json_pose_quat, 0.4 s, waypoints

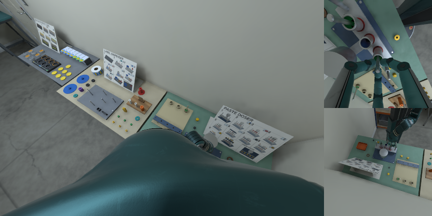R 165 -228 201, 0 0 -100, 23 97 0, 14, tips 0 -15 151, 13 7 152, -14 8 152. Base. Camera 95 -8 902, 49 -6 -87, -12 -99 0
{"arm": {"position": [0.165, -0.228, 0.201], "rotation": [0.000, 0.118, 0.993, -0.001], "gripper": 0.014, "thumb": [0.000, -0.015, 0.151], "index": [0.013, 0.007, 0.152], "middle": [-0.014, 0.008, 0.152]}, "base": [0.000, 0.000, 0.000]}

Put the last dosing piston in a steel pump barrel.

{"arm": {"position": [0.196, -0.239, 0.263], "rotation": [0.000, 0.114, 0.994, 0.000], "gripper": 0.020, "thumb": [0.000, -0.017, 0.152], "index": [0.017, 0.009, 0.152], "middle": [-0.016, 0.009, 0.152]}}
